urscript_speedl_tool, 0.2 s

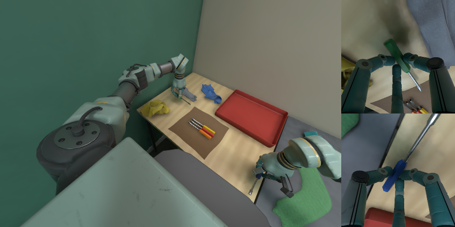R 392 553 121, 0 100 0, -69 0 72, 13, tips 0 -20 146, 8 8 142, -8 8 142. L 53 547 620, 0 100 0, 76 0 65, 14, tips 0 20 146, 10 -9 143, -9 -9 144. Base. Camera 589, 0 77 64, 100 0 0

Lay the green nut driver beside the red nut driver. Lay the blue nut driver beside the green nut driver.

speedl(in_tool([-0.003, 0.015, -0.074, 0.00, -0.01, -0.23]), a=5) # right
rq_move(255) # right
set_thumb([0.000, 0.000, 0.000]) # right
set_index([0.000, 0.000, 0.000]) # right
set_middle([0.000, 0.000, 0.000]) # right
speedl(in_tool([-0.047, -0.016, -0.090, 0.00, 0.00, 0.00]), a=5) # left
rq_move(255) # left
set_thumb([0.000, 0.000, 0.000]) # left
set_index([-0.005, 0.004, -0.002]) # left
set_middle([0.006, 0.000, 0.001]) # left
set_base([0.000, 0.000, 0.00])
